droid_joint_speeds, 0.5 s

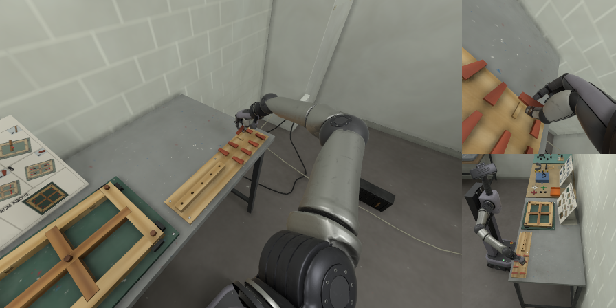R joints 130 74 26 67 -44 -34 -39, 524 -508 69, 8 1 -100, 99 9 8, 6, tips 13 26 104, 13 53 106, 6 37 58, -8 35 51. Torso joints 775. Base. Head -43 48. Camera 108 -57 588, 49 -46 -74, -68 -73 0

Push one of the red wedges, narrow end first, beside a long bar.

[0.00, 0.01, 0.00, 0.00, 0.00, 0.00, 0.00, 1.00, 0.000, 0.000, 0.000, 0.000, 0.000, 0.000, 0.000, 0.000, 0.000, 0.000, 0.000, 0.000, 0.000, 0.097, -0.134, -0.003, 0.00, 0.00]
